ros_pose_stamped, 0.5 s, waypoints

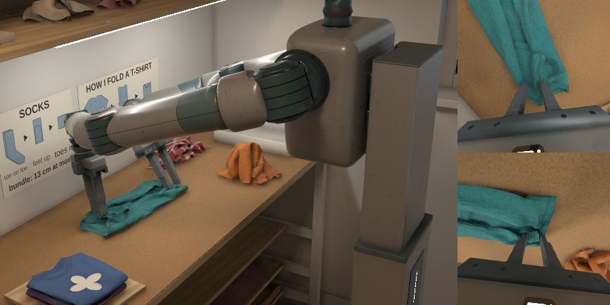R 632 -145 28, -50 0 -87, -5 -100 3, 35. L 703 119 34, -18 0 -98, -93 34 17, 35. Base. Camera -471 1395 892, 47 -80 -37, -87 -50 -1
right_pose: {position: {x: 0.6324, y: -0.1450, z: 0.0276}, orientation: {x: 0.965, y: -0.026, z: -0.259, w: 0.009}}
right_gripper: {position: 0.0347}
left_pose: {position: {x: 0.7033, y: 0.1193, z: 0.0341}, orientation: {x: 0.572, y: -0.815, z: -0.052, w: 0.072}}
left_gripper: {position: 0.0346}
base: {forward: 0.0000, left: 0.0000, turn_left: 0.000}

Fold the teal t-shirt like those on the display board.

right_pose: {position: {x: 0.6477, y: -0.1218, z: 0.1390}, orientation: {x: 0.972, y: 0.219, z: -0.091, w: 0.002}}
left_pose: {position: {x: 0.7038, y: 0.1391, z: 0.1358}, orientation: {x: 0.654, y: -0.756, z: -0.023, w: 0.029}}
base: {forward: -0.0001, left: 0.0000, turn_left: 0.000}
